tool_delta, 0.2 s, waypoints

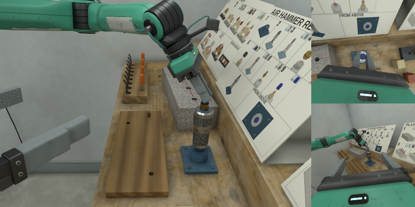R -126 146 245, 56 7 83, 83 0 -56, 110. L 128 285 565, 53 84 -14, -25 0 -97, 17. Base. Camera 498, 1 48 88, 100 -1 0

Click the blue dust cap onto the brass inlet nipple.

R500500500500500500500 L498500501500500500483 B500500500
